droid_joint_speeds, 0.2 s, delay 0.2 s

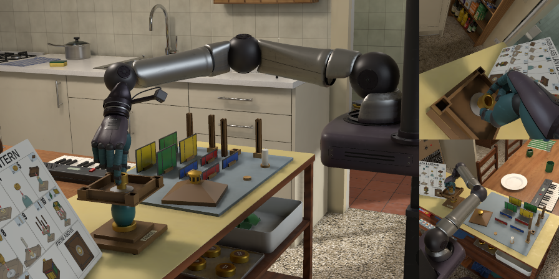R joints 3 83 81 61 -47 65 -62, 543 378 1014, -1 0 -100, -35 94 1, 16, tips 15 26 124, 15 69 126, 6 44 74, -10 40 66, -22 39 60. Torso joints 793. Base. Camera -280 1506 1460, 45 -86 -26, -89 -46 -3

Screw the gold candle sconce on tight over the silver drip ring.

[-0.22, -0.81, -0.91, 0.59, -0.52, -1.06, 2.34, 1.00, 0.004, 0.048, -0.015, 0.006, -0.046, -0.011, 0.000, 0.000, -0.010, 0.000, 0.000, -0.015, 0.005, 0.000, -0.010, -0.001, 0.000, 0.000, 0.00]
